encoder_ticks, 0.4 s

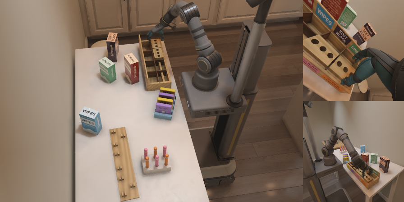R joints 53 35 -28 98 64 60 -114, 274 -401 102, 0 0 -100, 100 0 0, 68, tips 12 -1 104, 18 80 105, 3 80 105. Torso joints 575. Base. Camera 539 1170 1373, -10 -64 -76, -99 14 1
2654,2442,1734,3161,2772,2732,751,68,12,-1,104,18,80,105,3,80,105,575,0,0,2048

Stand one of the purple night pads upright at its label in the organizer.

2614,2308,1734,3311,2695,2750,672,37,12,13,104,18,66,105,3,66,105,575,0,0,2048
